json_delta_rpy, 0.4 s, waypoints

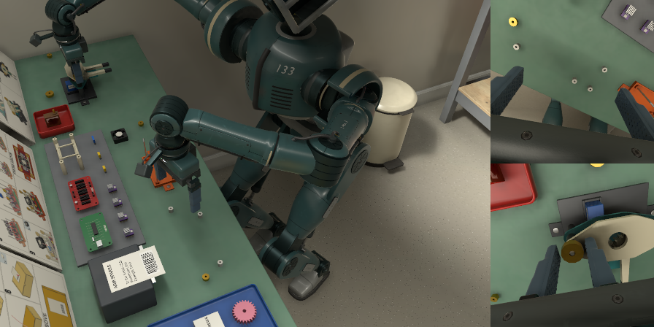R 427 -480 907, -1 -1 -100, -24 -97 2, 31. L 508 134 991, 0 0 -100, 0 -100 0, 110. Base. Camera 899 772 1839, -47 -51 -72, -75 66 2

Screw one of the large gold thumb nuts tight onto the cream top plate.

{"right": {"position": {"x": 0.5, "y": -0.1, "z": -1.1}, "rotation": {"roll": 1.4, "pitch": 0.5, "yaw": 47.0}}, "left": {"position": {"x": 0.0, "y": -0.1, "z": 0.0}}}
